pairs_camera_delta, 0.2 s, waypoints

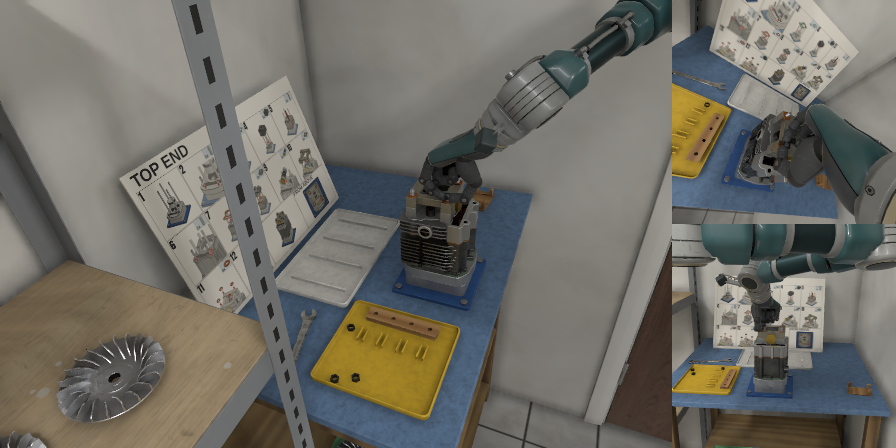R 188 -38 803, 7 81 58, -79 -31 53, 1, tips 18 35 106, 19 57 107, 6 45 63, -10 42 56, -22 42 51. Base. Camera 1443, -10 -82 -57

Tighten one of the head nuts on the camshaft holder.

position x=+2 y=-2 z=+3 rotation rx=+4.2 ry=+23.0 rz=+15.5 grip=-1 thumb thumb_x=+0 thumb_y=+5 thumb_z=-3 index index_x=+1 index_y=-7 index_z=-4 middle middle_x=+0 middle_y=+0 middle_z=+0 ring ring_x=+0 ring_y=+0 ring_z=+0 little little_x=+1 little_y=+0 little_z=+0 | base forward=+0 left=+0 turn_left=+0.0
